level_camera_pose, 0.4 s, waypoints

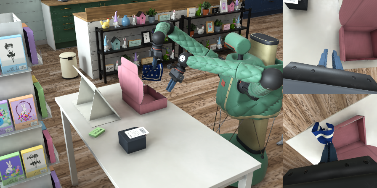R 69 730 2002, -17 98 -5, 27 0 -96, 2. L 151 776 1724, -48 87 -14, -27 0 96, 16. Base. Camera 954, -1 42 91, 100 2 0
R517682751483598495527500404002 L538694681452587486473500596016 B500500500

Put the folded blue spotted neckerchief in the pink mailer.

R517683750483598495527500404000 B502466495
